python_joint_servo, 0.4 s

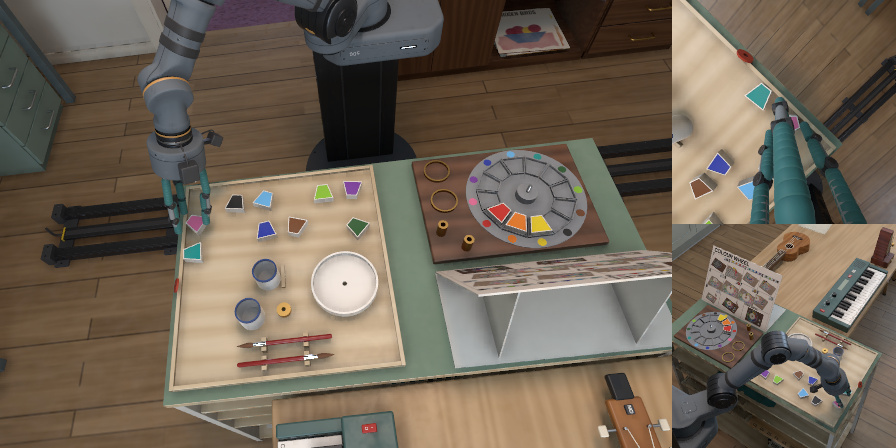R joints 32 16 36 99 4 31 -63, 530 -426 58, 28 -18 -94, -8 -98 16, 54. Torso joints 688. Base. Camera 1062 -107 880, -50 -1 -87, 10 99 -7
arm.servo_j([0.563, 0.286, 0.624, 1.734, 0.065, 0.542, -1.101])
arm.gripper.move(0.054)
torso.move(0.688)
base.move(0.000, 0.000, 0.000)

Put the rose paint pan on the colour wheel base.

arm.servo_j([0.583, 0.275, 0.634, 1.728, 0.096, 0.533, -1.149])
